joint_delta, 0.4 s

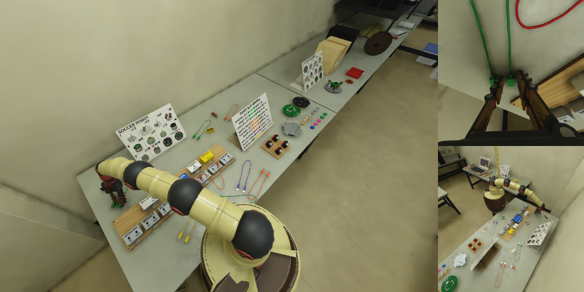R joints -19 81 11 35 21 62 -126, 722 337 27, -23 25 -94, -72 -69 -1, 31. Torso joints 362. Base. Camera 37 144 1085, 43 -42 -80, -69 -72 1

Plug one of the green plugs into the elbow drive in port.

R500500500500499501501469
